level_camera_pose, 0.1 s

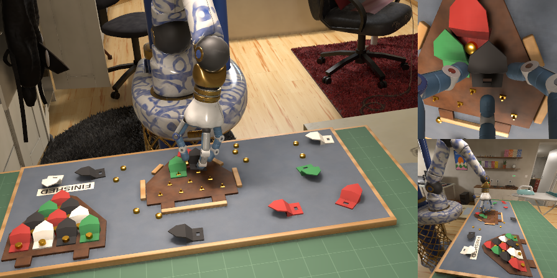R -75 654 1083, -20 98 -9, 93 16 -33, 43, tips 0 -31 147, 26 16 146, -22 13 145. Base. Camera 707, -4 49 87, 100 8 0
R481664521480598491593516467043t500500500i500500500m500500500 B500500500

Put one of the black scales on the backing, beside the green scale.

R481664521480598491593516467041t500502499i500497500m499501501
